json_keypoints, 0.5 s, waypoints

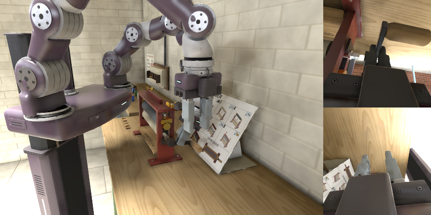R 481 -156 313, 2 0 -100, -72 -70 -1, 34. L 376 104 125, -35 -27 -89, 62 -78 0, 7. Base. Camera 555 -605 499, -32 90 -30, 94 34 -1
{"right": {"points": [479.0, -156.2, 433.0, 500.4, -137.1, 313.4, 461.4, -175.0, 312.7]}, "left": {"points": [417.9, 137.2, 232.1, 384.1, 93.5, 124.7, 367.1, 115.0, 124.8]}, "base": [0.0, 0.0, 0.000]}

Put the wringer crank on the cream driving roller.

{"right": {"points": [478.5, -156.1, 433.2, 500.0, -137.1, 313.5, 461.0, -175.0, 312.8]}, "left": {"points": [413.9, 144.3, 229.5, 378.1, 103.2, 122.1, 365.4, 119.0, 122.2]}}
